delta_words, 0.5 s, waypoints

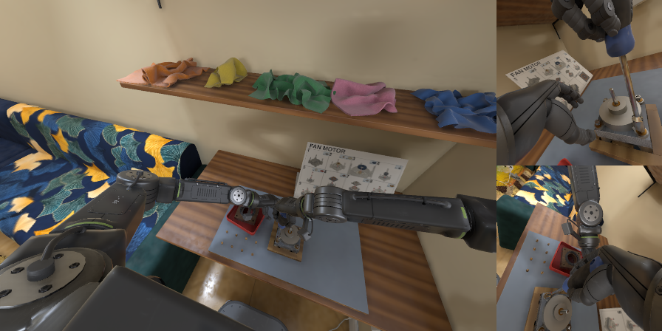R 112 510 248, 2 100 -7, -69 6 72, 21, tips 12 21 104, 20 54 106, 5 56 105, -9 36 47, -18 35 43. L 113 616 329, 42 89 -19, -87 34 -36, 49, tips 13 -8 104, 20 -70 106, 5 -70 105, -8 -34 55, -18 -33 50. Base. Camera 754, 0 71 70, 100 0 0

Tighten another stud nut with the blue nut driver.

R right 2 up 3 away 4 tipaway 1 cw 46 close 15t502510498i499492498m499495499r500500500l500500500 L right 0 tipaway 0 open 1t500500500i500500500m500500500r500500500l500500500 B500500500
